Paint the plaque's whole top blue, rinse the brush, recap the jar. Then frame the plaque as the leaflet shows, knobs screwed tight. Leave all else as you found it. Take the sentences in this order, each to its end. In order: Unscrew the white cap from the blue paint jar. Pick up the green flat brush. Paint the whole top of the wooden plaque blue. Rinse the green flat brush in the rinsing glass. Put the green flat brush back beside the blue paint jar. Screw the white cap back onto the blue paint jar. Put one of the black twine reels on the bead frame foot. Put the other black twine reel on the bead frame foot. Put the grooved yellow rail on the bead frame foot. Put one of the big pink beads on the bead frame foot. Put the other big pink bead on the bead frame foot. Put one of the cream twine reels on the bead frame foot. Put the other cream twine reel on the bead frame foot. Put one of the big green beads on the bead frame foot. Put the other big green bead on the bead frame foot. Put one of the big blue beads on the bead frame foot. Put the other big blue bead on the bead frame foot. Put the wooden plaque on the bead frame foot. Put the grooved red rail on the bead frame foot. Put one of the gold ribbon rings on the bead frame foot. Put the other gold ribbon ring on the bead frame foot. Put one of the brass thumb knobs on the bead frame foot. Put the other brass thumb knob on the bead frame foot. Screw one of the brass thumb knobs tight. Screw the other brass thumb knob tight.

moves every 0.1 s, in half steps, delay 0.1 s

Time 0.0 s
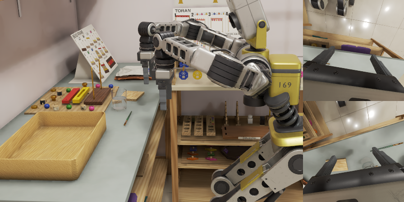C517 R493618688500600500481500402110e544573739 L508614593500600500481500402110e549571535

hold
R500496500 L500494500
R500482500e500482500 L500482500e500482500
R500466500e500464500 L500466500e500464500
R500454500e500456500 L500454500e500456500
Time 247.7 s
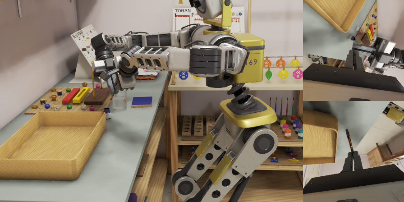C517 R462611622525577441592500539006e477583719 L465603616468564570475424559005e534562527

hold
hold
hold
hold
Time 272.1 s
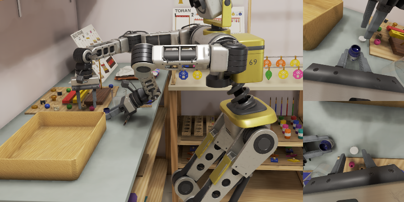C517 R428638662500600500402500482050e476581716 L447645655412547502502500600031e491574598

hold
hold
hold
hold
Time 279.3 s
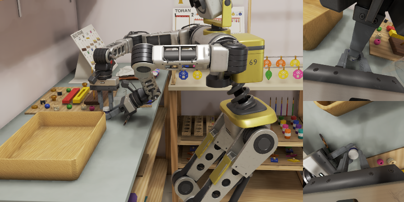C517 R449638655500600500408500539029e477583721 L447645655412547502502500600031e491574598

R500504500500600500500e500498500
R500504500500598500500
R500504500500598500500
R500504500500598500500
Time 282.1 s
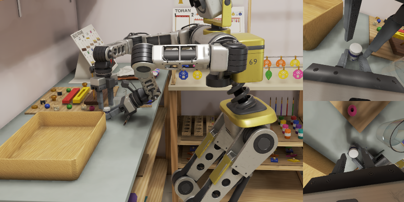C517 R449635655500600500537500593046e478584721 L447645655412547502502500600031e491574598

R500500500500400500500
R500500500500400500500
R500500500500400500500
R500500500500400500500
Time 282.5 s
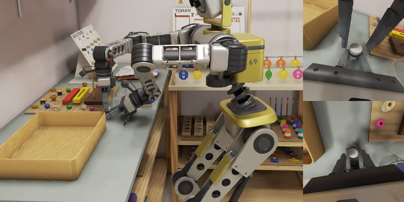C517 R449635655500600500471500596046e477583721 L447645655412547502502500600031e491574598

R501500499500400500500
R501500499500400500500
R500500500500400500500
R500500500500400500500
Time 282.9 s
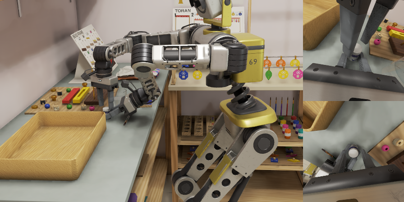C517 R449636655500600501412500548046e477582721 L447645655412547502502500600031e491574598

R500502500500404500500
R500512500500428500500
R499520501500454500500
R499516501500478500500
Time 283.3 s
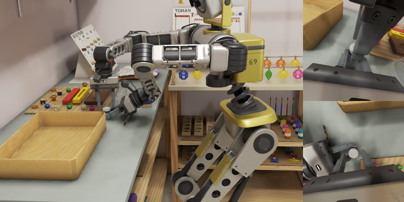C517 R449638655500600500401500485046e477582721 L447645655412547502502500600031e491574598

R500504500500494500500
hold
R500500500500500500460
R500500500500500500460
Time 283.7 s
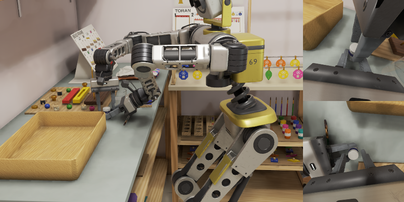C517 R449638655500600500402500482041e477583721 L447645655412547502502500600031e491574598

R500500500500500500471
hold
R500500500500508500500
R500500500500542500500e500492503
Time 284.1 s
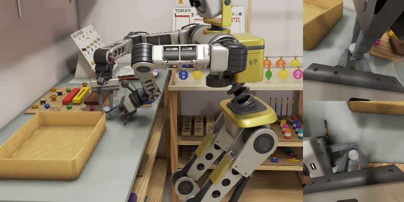C517 R449638655500600500402500483029e477583721 L447645655412547502502500600031e491574598

R500500500500578500500
R500500500500594500500
R500500500500596500500
R500500500500598500500
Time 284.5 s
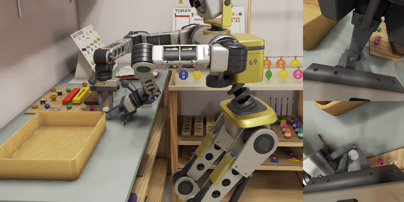C517 R449638655500600500408500540029e477582721 L447645655412547502502500600031e491574598

R500500500500598500500
R500500500499596501500
R500502500499596501500
R500502500500598500500
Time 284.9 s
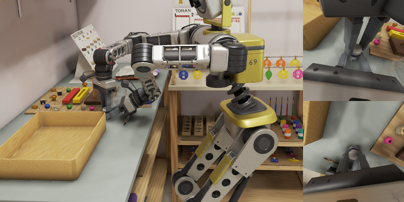C517 R449639655500600500459500591029e478584721 L447645655412547502502500600031e491574598

R500500500500598500500
R500500500500596500500
R500500500500596500500
R500500500500598500500
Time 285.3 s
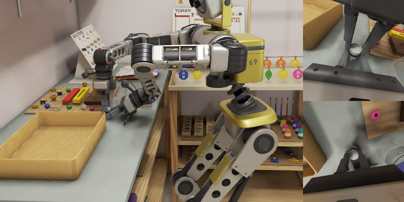C517 R449639655501600500532500595029e478585721 L447645655412547502502500600031e491574598

R500500500500598500500
R500500500500598500500
R500502500501598501500
R500500500501598501500
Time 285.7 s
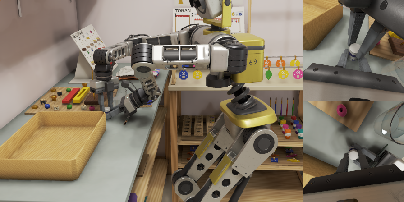C517 R449639655500600500588500548029e478587721 L447645655412547503503500600031e491574598

R500500500500592500500
R499500499500562500500
R499500499500528500500
hold
